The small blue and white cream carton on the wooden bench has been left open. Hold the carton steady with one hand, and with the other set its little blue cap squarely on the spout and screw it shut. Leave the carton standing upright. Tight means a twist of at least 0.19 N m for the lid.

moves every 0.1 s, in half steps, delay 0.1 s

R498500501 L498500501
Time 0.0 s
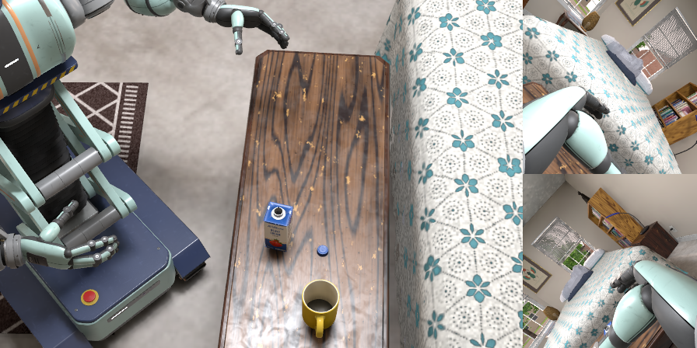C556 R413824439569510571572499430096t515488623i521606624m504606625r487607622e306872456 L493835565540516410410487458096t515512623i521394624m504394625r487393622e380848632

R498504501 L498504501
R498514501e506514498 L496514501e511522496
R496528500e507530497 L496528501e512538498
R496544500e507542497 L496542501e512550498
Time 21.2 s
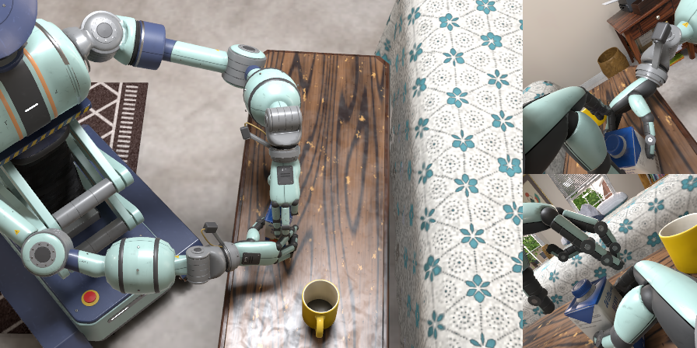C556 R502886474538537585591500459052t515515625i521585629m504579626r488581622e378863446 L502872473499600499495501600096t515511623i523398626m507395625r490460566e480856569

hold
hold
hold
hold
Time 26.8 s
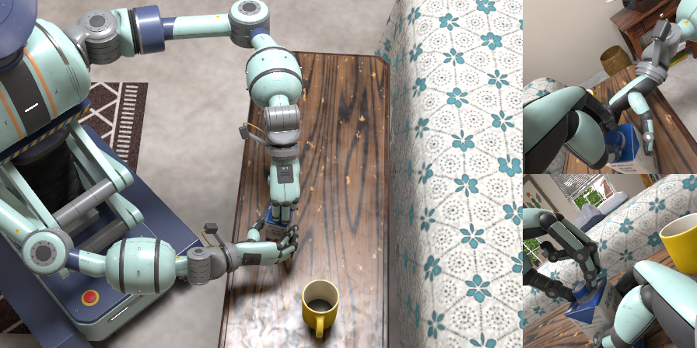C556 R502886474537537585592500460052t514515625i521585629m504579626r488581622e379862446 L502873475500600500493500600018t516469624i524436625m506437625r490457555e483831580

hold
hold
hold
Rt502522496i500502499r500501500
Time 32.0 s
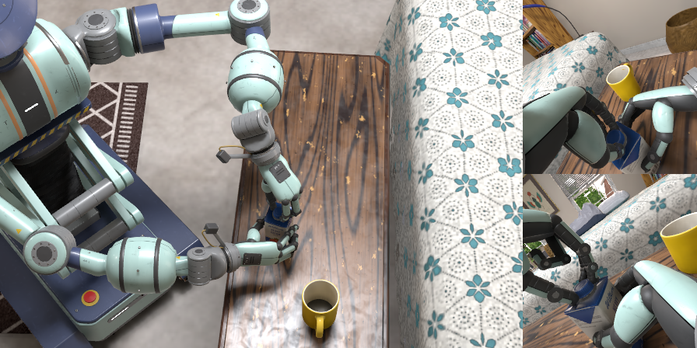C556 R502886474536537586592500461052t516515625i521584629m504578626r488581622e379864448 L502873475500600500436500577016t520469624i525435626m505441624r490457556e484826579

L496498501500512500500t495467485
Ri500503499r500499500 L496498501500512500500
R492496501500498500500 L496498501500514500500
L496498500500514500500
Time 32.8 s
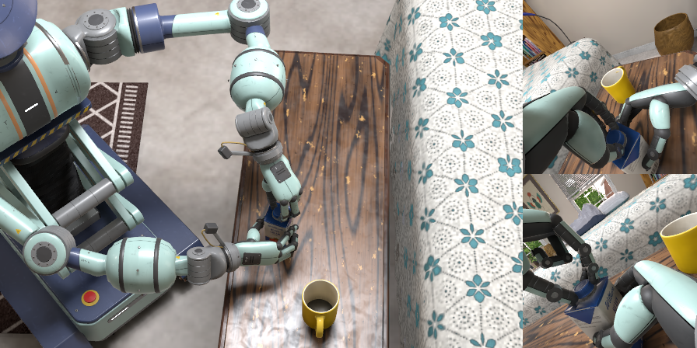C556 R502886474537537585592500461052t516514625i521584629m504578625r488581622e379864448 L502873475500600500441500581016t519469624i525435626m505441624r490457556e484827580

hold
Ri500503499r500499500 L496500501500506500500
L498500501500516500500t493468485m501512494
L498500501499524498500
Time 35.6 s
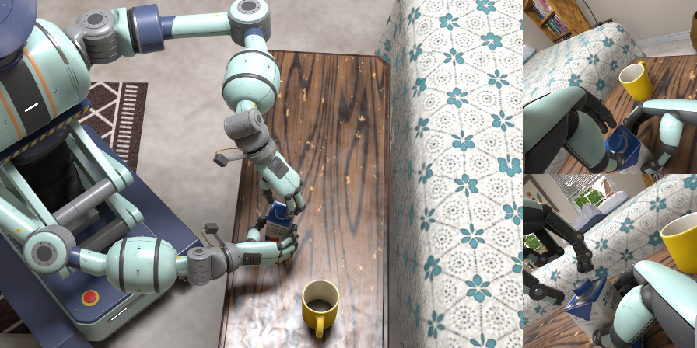C556 R502886474536537586592500461049t517516625i521582627m503579626r488579622e379864448 L502869475500600500422500562037t515480625i524428626m506427625r490459566e484825576

Rt496522495i499500500r500496499 L497502499
hold
hold
hold
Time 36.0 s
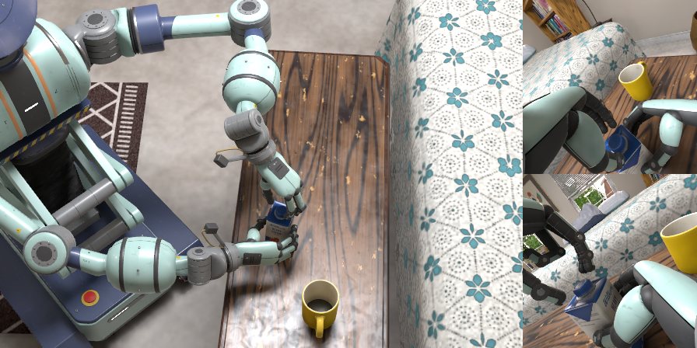C556 R502886474536537586592500461050t516516625i520582627m503579626r487578621e379864448 L502869475500600500422500562037t515480625i524428626m506427625r490459566e484825575

Lt500499500m500501500
L499504498i500501500
L503508497
L501510497
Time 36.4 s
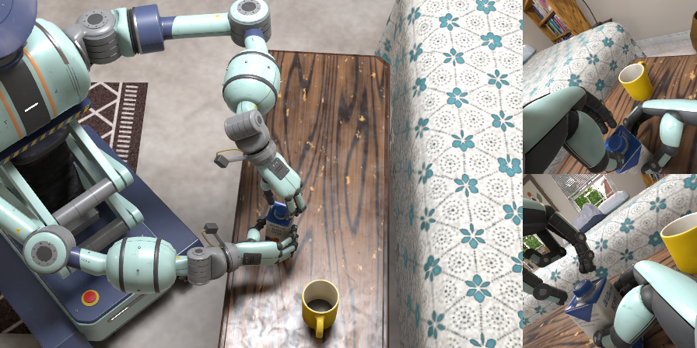C556 R502886474536537586592500461050t515516625i520582627m503579626r487578621e379864448 L503870474500600500422500562036t515479625i524428626m506428625r490459566e484825575

L498510501
L496510501
L498510501
L497508499
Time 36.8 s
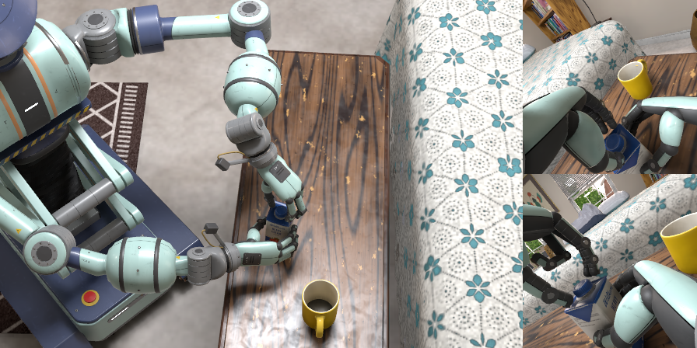C556 R502886474536537586592500461050t515516625i520582627m503579626r487578621e379864448 L503872474500600500422500562036t515479625i524428626m506428625r490459566e484826575

L497506499
hold
hold
Lt500499500i500501500
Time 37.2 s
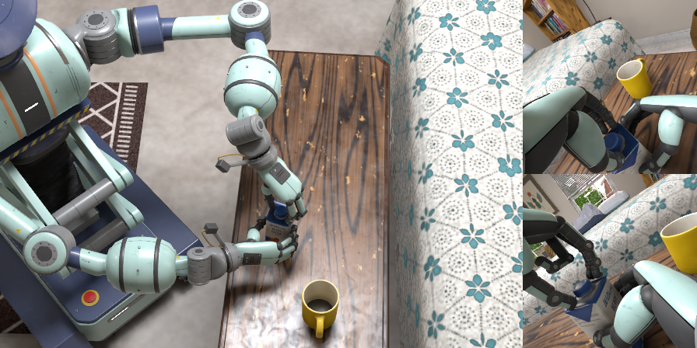C556 R502886474536537586592500461050t515516625i520582627m503579626r487578621e379864448 L503873474500600500422500562036t515479625i524428626m506428625r490459566e484826575

Rt496522495i500499500m502480494r501497500 L496498501t500496500i500505500m500504500
Lt500495500i500506500m500505500
Lt500495500i500506500m500505500
Lt500499500i500506500m500505500
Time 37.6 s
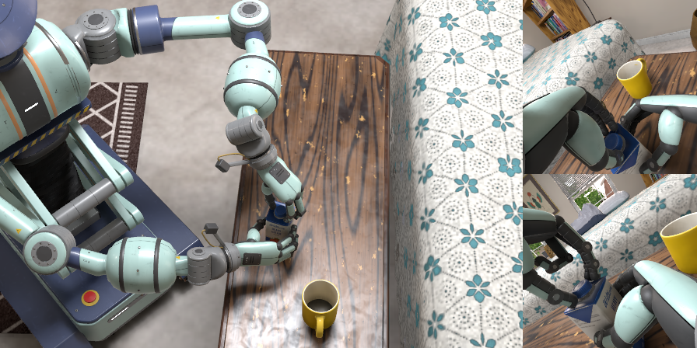C556 R502886474536537586592500461050t515516624i520581627m504579626r488579621e379864448 L503873474500600500422500562027t515475625i524434626m506433625r490459566e484826575

Li500506500m500505500
Li500506500m500505500
Li500502500m500505500
Lm500505500
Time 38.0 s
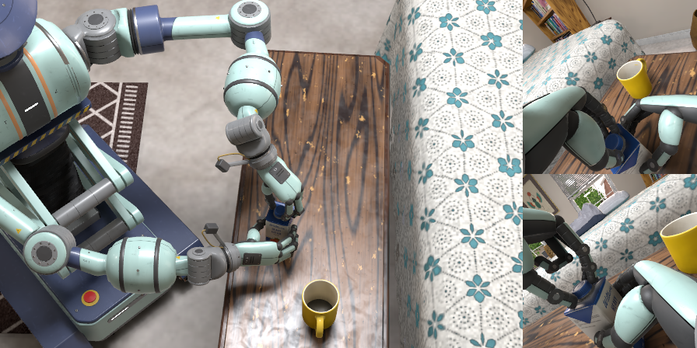C556 R502886474536537586592500461050t514516624i520581627m504579626r488579622e379864448 L503873474500600500422500562023t515477625i524440626m506438626r490459566e484826575

L496500501500508500500t500496499i500503499m500501499
Rt499523496 L496500501499514498500t501481496i498510497m500506497r500500499
L496500501499520498500t503467488i497517494m500513493r500500497
R492496501500498500500 L498500501500522500500t504458481i496521490m499519490
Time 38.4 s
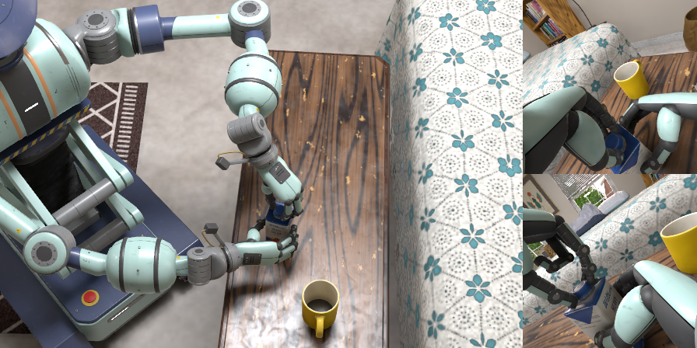C556 R502886474536537586592500461050t514516625i520581627m504579626r488579622e379864448 L503873474500600500428501569019t516474625i524441626m506440625r490459564e484827577

L498498501500524500500t504460482i496522490r500500497
L498498501502524499500r500500497
L498498501500524500500
L498498501500524500500t501463483r500500497
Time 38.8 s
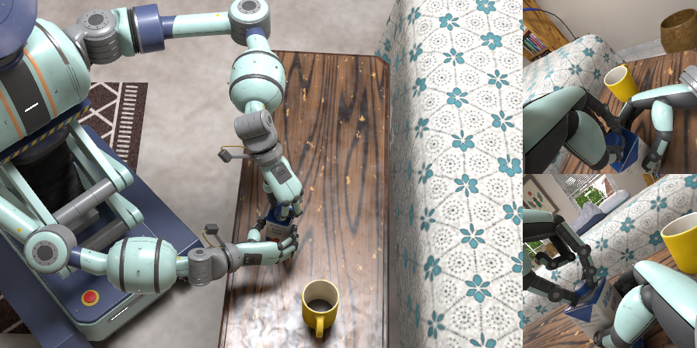C556 R502886474536537586592500462050t515516625i520581627m504579626r488579622e380863449 L503873474500600500441500580015t518471624i528443625m503441625r490459561e484827579

Re512502521 L496498501500524500500
L496498501500524500500r500499497
L498498501499524498500
L498498501499524498500e503502490
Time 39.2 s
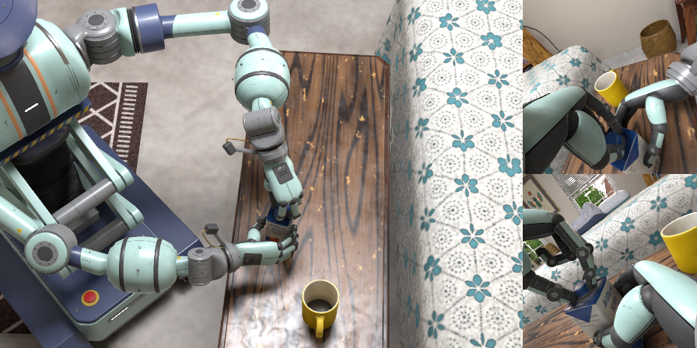C556 R502886474536537586592500461050t516516625i520581627m504579626r488579622e379864449 L503873474500600500455500589014t520470624i528443625m503441625r490458557e483828580

L496498501500518500500t497465484m502519490r500499499
L498498501500512500500
R492498501 L498498501500510500500t495465484i491521490r500499499
Re515500522 L496498500500510500500m498518490
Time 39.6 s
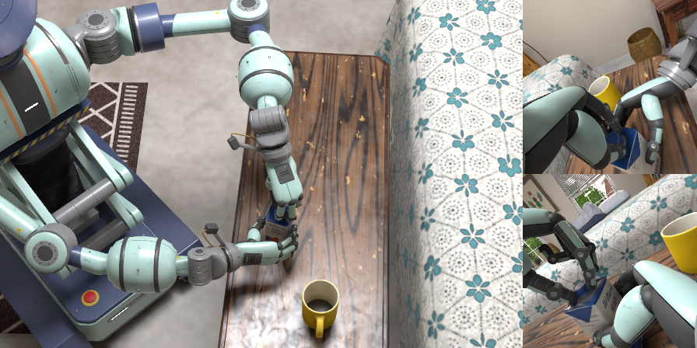C556 R502887474536537586592500461050t516515625i520581627m504578626r488578621e380864450 L503873474500600500464500593015t522471624i529443625m508440625r490457556e483827581

L496498500500508500500
L496498501500508500500
L496498501t493464483m500519489
hold
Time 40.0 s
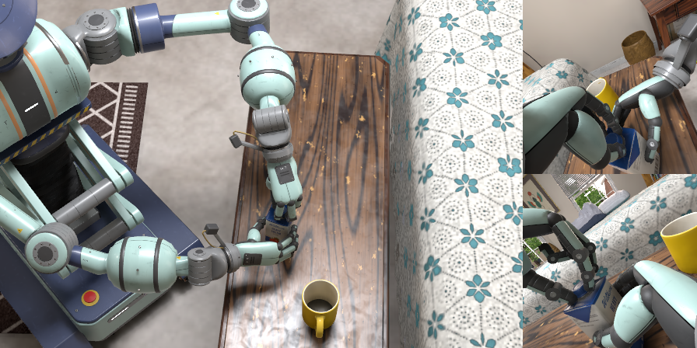C556 R502887474536537586592500461050t516515625i520581627m504578626r488578621e380865450 L503873474500600500469500595014t522471624i528444625m504440625r490457556e483828581

hold
Lt492463483m499518490
hold
R492496501500500500500t496524495r500498500 L496500501500500500500
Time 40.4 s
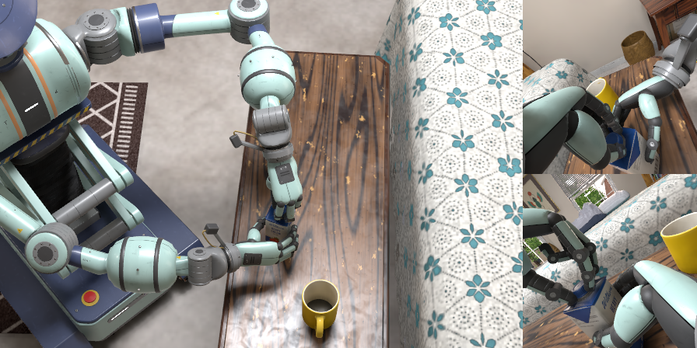C556 R502887474536537586592500461050t516515625i520581627m504578626r488578621e380865450 L503873474500600500468500595015t522472624i528444625m510439625r490457556e483828581

Lt491463483m496517492
hold
hold
Li492518491m498519489
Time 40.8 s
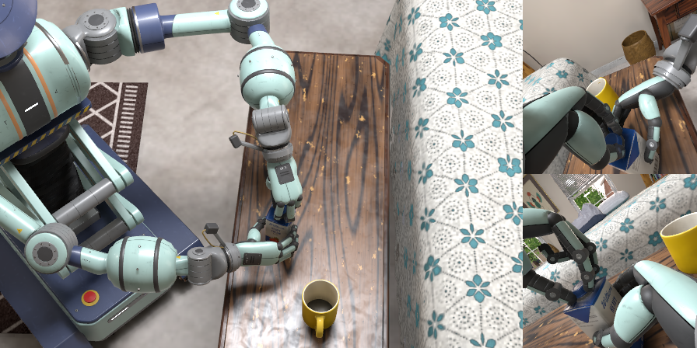C556 R503887474537537585592500461050t516515625i520581627m504578626r488578621e379865450 L503873474500600500468500595015t519471624i528445625m507439626r490457556e483828581

Rt496521496m501483495 Lt498468487i492517492m498518491
Rt498510499m501492499r500499500 L498500501500498500500t496484495i496507497m498509496
Rt501500500m500500501r500501500 L498498501500490500500t500499500i501500500m499500500
Rt500499500i500501500m500501500 L498500501499486498500t500501500i501500500m500499500
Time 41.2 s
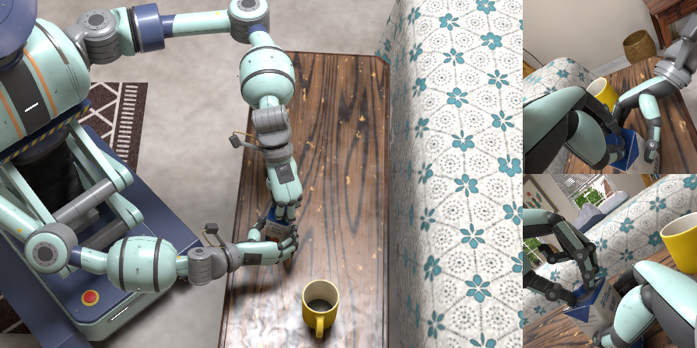C556 R502887474536537586592500461052t516514625i520581627m504579626r488579621e379865450 L503873474500600500465500593017t520473624i528443625m507438626r490457556e483828581

Rr500501500 L496500500499484498500i501500500
Rt499500500i500502500m500500499r500501500 L496496500500484500500i500500499m500499500
Rt499499500i500503501m500501500r500502500 L496488501497484499500t499500499i500499499m500498500
Rt499495500i500508501m500506500r500507500 L496478501495480498500t499504499i500494499m500495499r500501502
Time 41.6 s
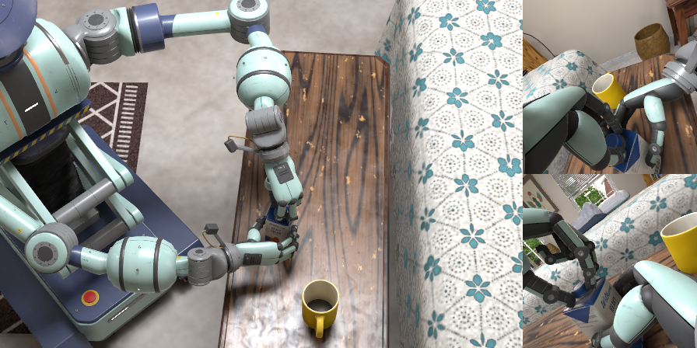C556 R502887474536537586592500461056t516512625i520584627m504581626r488580621e380865450 L503872474500600499454501589021t520475624i529442624m507436626r490457556e483827581

Rt499487499i500514499m500512499r500511500 L493468505493474494500t497507500i498487500m499491499r500501505
R488494492t499487499i501516497m500513499r500512500 L485466510490472491500t496508500i497486501m499491500r500501505
R483492479t500488499i501513497m500511499r500512500e502486493 L474466521484474487500t497508500i498487501m499491500r500501506
R475488458t500490500m500510500r500510500e494482479 L463468531480480482500t498509500i497489500m500491500r500501505
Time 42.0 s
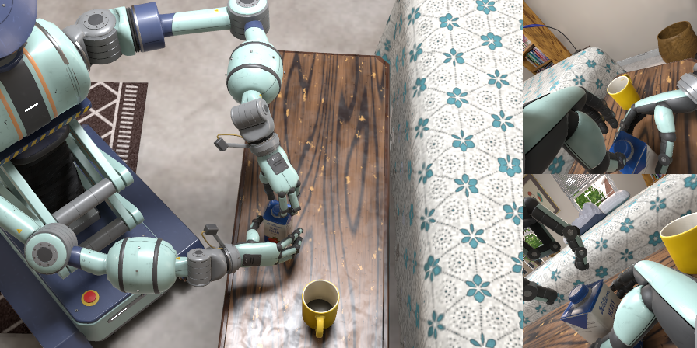C556 R501886472536537586592500461086t515498624i521602625m504595625r488595622e379864448 L501865476507599492438511578042t516483624i526427625m506425625r490459562e483826584

R466484440t500491499i500504499m500510500r500511500e487486473 L453470540477484479500t499510500i498489500m500490500r500501504
R462480429t500493499m500508500r500509500e484492476 L451474540476488477500t500510500i498489500m500490500
R459480426r500505500e486498482 L452476538477488479500t500508500i499491500m500492500
R464484435e491500493 L460480530481490484500t500504500i500495500m500495500
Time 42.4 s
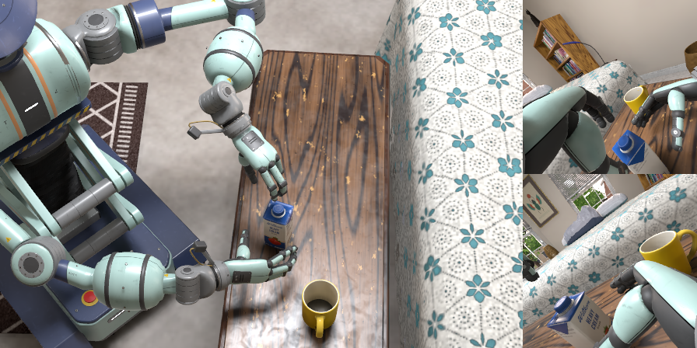C556 R495883458536537586592500461096t515488623i521605624m503606625r488607622e373863440 L492859484524594477434534567067t515495624i524413625m506413625r490460566e480827595

R469488448e499504503 L469486525486494486500t500501500
R480492469e506500510 L482492514493496492500
Re511494513 L491498505
hold
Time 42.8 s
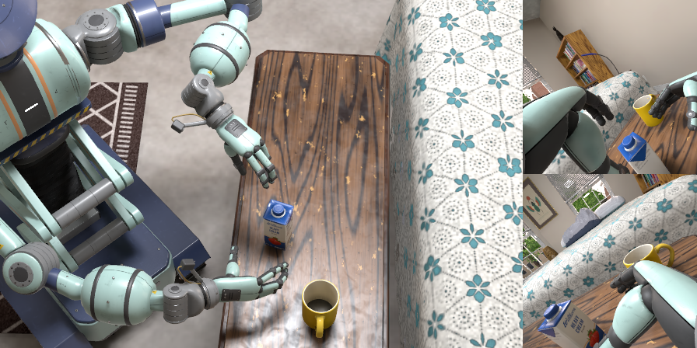C556 R492881450536537586592500461096t515488623i521605624m503606625r488607622e371865438 L488857487531591471434542562070t515496624i524411625m506411625r490460566e479828598

hold
hold
hold
hold
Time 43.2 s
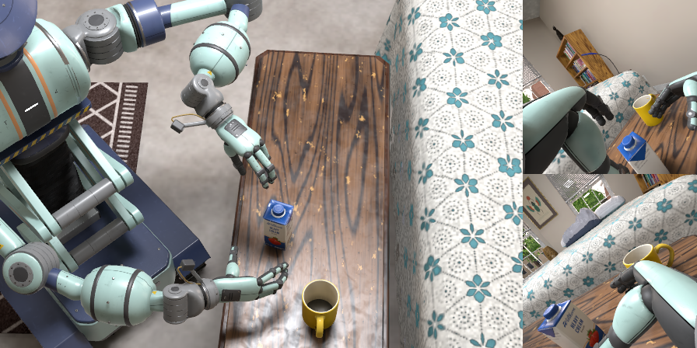C556 R492881450536537586592500461096t515488623i521605624m503606625r488607622e371865438 L488857487531591471434542562070t515496624i524411625m506411625r490460566e479828598

Re519498523 L497500499
R496498501
hold
hold
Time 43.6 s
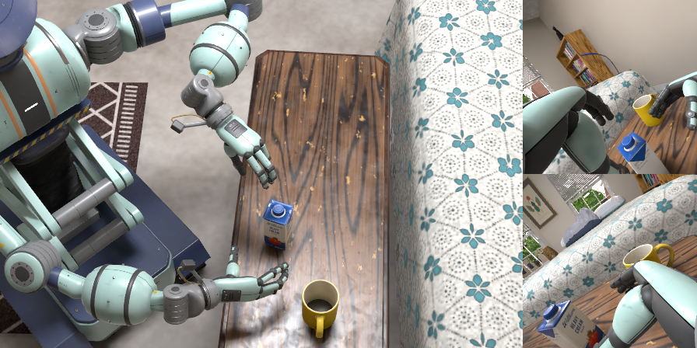C556 R492881450536537586592500461096t515488623i521605624m503606625r488607622e371865439 L488857487531591471434542562070t515496624i524411625m506411625r490460566e479828598

L498500501
hold
hold
hold
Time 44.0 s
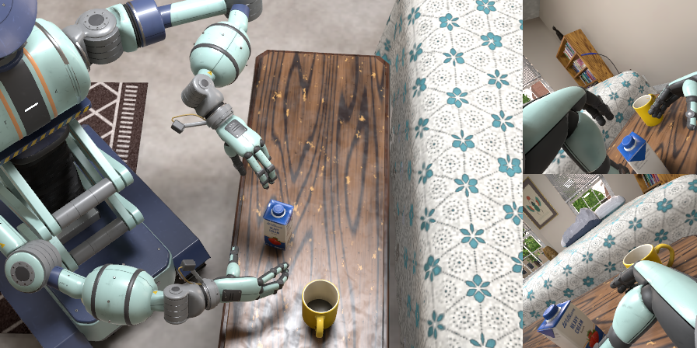C556 R492881450536537586592500461096t515488623i521605624m503606625r488607622e371865440 L489857487531591471434542562070t515496624i524411625m506411625r490460566e479828598

hold
hold
hold
hold
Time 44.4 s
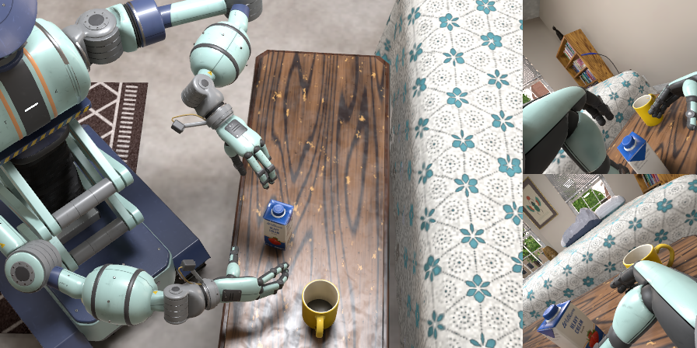C556 R492881450536537586592500461096t515488623i521605624m503606625r488607622e371865439 L489857487531591471434542562070t515496624i524411625m506411625r490460566e479828598

hold
hold
hold
hold
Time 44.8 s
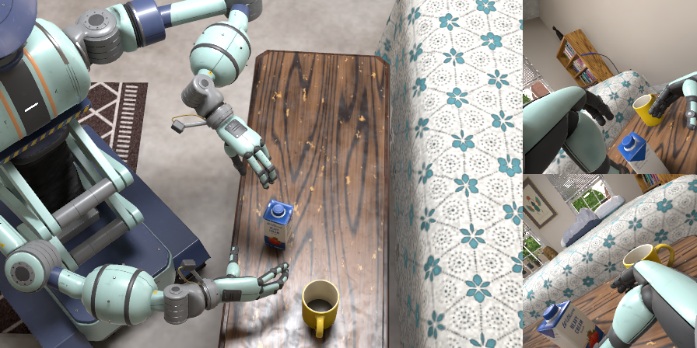C556 R492881450536537586592500461096t515488623i521605624m503606625r488607622e371865439 L489857487531591471434542562070t515496624i524411625m506411625r490460566e479828598

hold
hold
hold
hold
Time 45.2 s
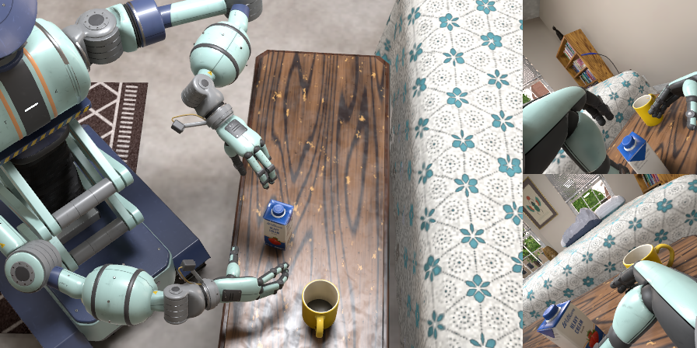C556 R492881450536537586592500461096t515488623i521605624m503606625r488607622e371865439 L489857487531591471434542562070t515496624i524411625m506411625r490460566e479828598

done
